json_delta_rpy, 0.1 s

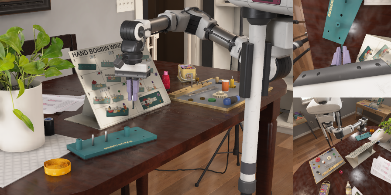R 356 468 135, 2 0 -100, 63 78 1, 7. Base. Camera -1139 999 583, 90 -35 -27, -37 -93 -1

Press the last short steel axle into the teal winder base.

{"arm": {"position": {"x": -14.0, "y": 16.7, "z": -6.4}, "grip": 0.00}}
